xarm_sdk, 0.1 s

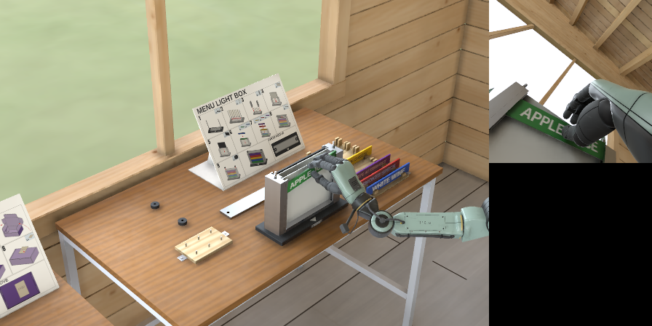R 521 -449 202, 28 -95 -16, 4 -15 99, 12, tips 18 41 148, 30 73 150, 8 73 150, -13 48 80. Base. Camera 1551 1085 1344, -39 -76 -52, -89 46 -1
arm.set_servo_cartesian([520.8, -449.3, 201.9, 99.0, 0.0, 16.2])
arm.set_gripper_position(89)
arm.move_thumb(18.4, 41.5, 148.4)
arm.move_index(30.3, 72.7, 149.7)
arm.move_middle(8.1, 72.6, 150.0)
arm.move_ring(-13.3, 48.3, 79.6)
base.move(0.0, 0.0, 0.0)

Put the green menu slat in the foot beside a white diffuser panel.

arm.set_servo_cartesian([521.3, -454.6, 201.2, 98.8, -0.1, 15.9])
arm.set_gripper_position(118)
arm.move_thumb(20.5, 37.3, 149.4)
arm.move_middle(8.1, 71.8, 150.0)
arm.move_ring(-13.3, 48.2, 79.5)
base.move(0.1, 0.0, 0.0)
